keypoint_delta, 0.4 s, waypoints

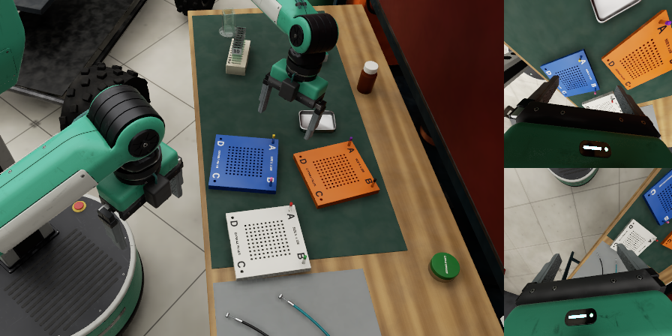R -133 648 397, 0 100 0, 62 0 79, 110. L 105 771 719, -16 97 -15, 81 4 -58, 110. Camera 1756, 3 80 60, 100 -4 0

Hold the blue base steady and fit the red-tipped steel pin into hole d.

R500500500500501500500501500 L510498400454495476556509561
